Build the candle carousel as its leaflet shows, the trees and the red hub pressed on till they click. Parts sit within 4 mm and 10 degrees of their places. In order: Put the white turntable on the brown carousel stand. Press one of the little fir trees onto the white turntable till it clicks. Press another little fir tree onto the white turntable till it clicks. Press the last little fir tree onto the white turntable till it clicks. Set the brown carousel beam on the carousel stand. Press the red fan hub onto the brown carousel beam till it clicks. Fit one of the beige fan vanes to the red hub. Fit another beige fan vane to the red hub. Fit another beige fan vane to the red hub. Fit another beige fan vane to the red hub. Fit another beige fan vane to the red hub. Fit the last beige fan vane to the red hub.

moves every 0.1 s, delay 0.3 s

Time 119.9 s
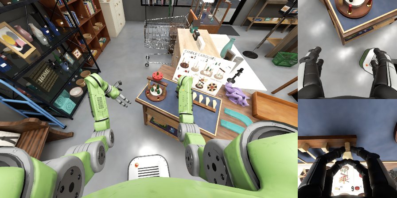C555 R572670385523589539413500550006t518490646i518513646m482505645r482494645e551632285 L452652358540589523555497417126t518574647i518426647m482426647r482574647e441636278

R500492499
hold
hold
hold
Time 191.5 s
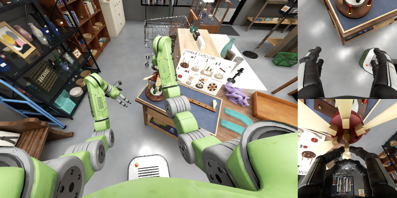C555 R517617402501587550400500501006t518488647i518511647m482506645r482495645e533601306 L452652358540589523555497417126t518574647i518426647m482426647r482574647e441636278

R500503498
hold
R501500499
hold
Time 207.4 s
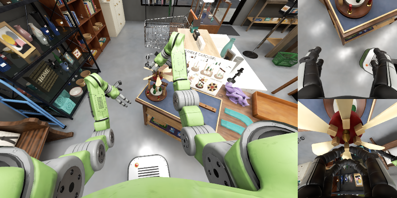C555 R508617397455586524449498414006t519488646i518511646m482506645r482495645e542595311 L452652358540589523555497417126t518574647i518426647m482426647r482574647e441636278

hold
hold
hold
hold
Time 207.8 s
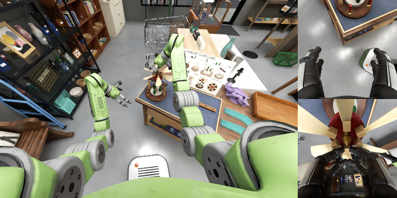C555 R508619397455586524449498414006t519488646i518511646m482506645r482495645e542596311 L452652358540589523555497417126t518574647i518426647m482426647r482574647e441636278

hold
Rt500506498i500492497m500493497r500507497
Rt500499500i500499500m500499500r500501500
Ri500501500m500501500r500499500
Rt500499500i500502500m500501500r500499500
Rt500498500i500502500m500502500r500498500
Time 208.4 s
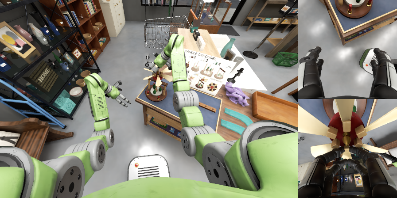C555 R508619397455586524449498414007t519487646i518511646m482506646r482494646e542596311 L452652358540589523555497417126t518574647i518426647m482426647r482574647e441636278

Rt500497500i500503500m500502500r500498500
hold
Ri500503500
Rt500498500
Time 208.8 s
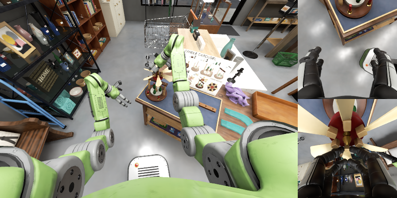C555 R508619397455586524449497414011t519485647i518513646m482508646r482492646e542596311 L452652358540589523555497417126t518574647i518426647m482426647r482574647e441636278

hold
Ri500502500
hold
hold
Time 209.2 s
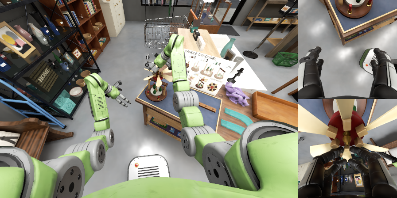C555 R508619397455586524449497414015t519483646i518515646m482509646r482491646e542596311 L452652358540589523555497417126t518574647i518426647m482426647r482574647e441636278

R504490496501501500500t500493500i500508501m500510500r500490500
R508480492500503499500t500486500i500515501m500516500r500484500e502491498
R516472484499508498500t500482499i500518500m500520500r500480500e503489492 Le500498500
R523469476498514497500t500484500i500517500m500520500r500480500
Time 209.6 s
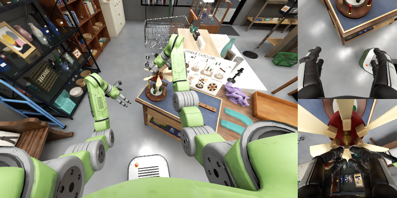C555 R508619397455586524449498414016t518483646i518515646m482509646r482491646e542596311 L452652358540589523555497417126t518574647i518426647m482426647r482574647e441636278

R528470469498517496500t500492500i500510500m500515500r500485500
R530471466498517496500t500498501
R528476468497516496500
R524481473497513497500
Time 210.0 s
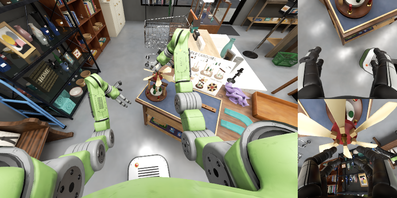C555 R516608389462588529437499423056t518462646i518535647m482532646r482468646e544594304 L452652358540589523555497417126t518574647i518426647m482426647r482574647e441636278

R518486480497510498500
R513490486498507498500
hold
R502498497
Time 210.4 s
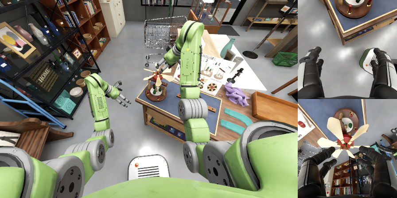C555 R527599377473590535421500438059t518462647i518537647m482538646r482462646e546592296 L452652358540589523555497417126t518574647i518426647m482426647r482574647e441636279

hold
hold
hold
hold
